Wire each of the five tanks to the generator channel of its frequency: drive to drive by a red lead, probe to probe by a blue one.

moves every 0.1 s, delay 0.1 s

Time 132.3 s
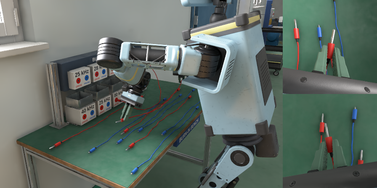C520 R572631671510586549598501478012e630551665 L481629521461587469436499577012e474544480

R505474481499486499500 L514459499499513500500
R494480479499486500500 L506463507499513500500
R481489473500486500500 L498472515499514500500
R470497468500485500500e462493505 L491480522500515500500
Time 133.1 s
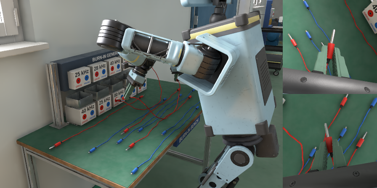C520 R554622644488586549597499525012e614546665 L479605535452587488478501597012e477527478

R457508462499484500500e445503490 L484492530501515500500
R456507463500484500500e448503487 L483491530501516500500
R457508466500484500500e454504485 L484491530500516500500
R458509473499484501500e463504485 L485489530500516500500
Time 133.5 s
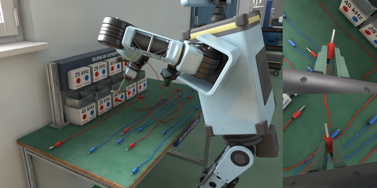C520 R537625630479587545590499544012e596547661 L473602546450587499498500600012e477526480

R460515484499483500500 L487490530500517499500
R460517496500482500500 L488488531501518500500
R461520507500481501500 L489486531501518500500
R463523514499481501500 L490487531500518500500
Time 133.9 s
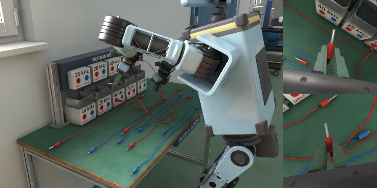C520 R517632625467587537573499568012e582550655 L466596561452587513527500596012e478525483

R465522518499483500500 L488489530500517500500
R466520519500485500500 L485492527500516500500
R470516517500488500500 L483495522500512500500e501501508
R475511515500491501500 L483498518501508500500
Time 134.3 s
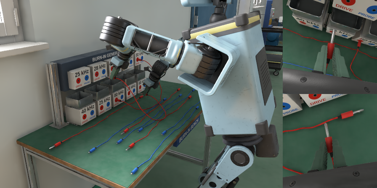C520 R504640631460587529557499582012e581553654 L461593572456587522546500589012e478525486

R483507511500495501500 L487500512501505500500
R491505507500498500500 L491502507
R495501504
hold
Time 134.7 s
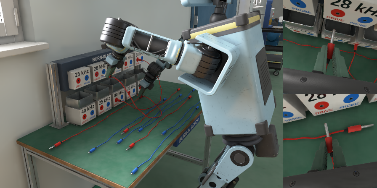C520 R498643635458587526552499586012e578555653 L456593576458587526552500586012e478527488

hold
L500500500
hold
hold
R497500502 L497500502
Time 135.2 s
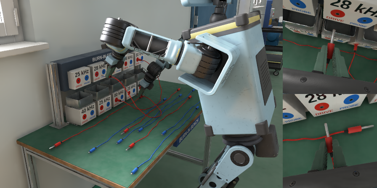C520 R498643635458587526552499585012e578555653 L456593576458587526552500586012e478527488

R492499505 L493500505
R488500508 L489500507
R486500509e492498495 L487500508
R488500508 L488500508
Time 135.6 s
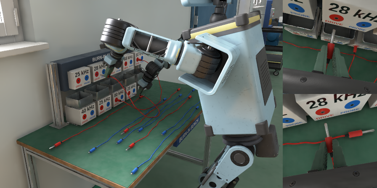C520 R495643637458587526552499585012e577555652 L453593578458587526552500586012e478527490

R490499506 L490500506
R491499505 L492500505
R491499506 L491499505
R491500506 L491500506
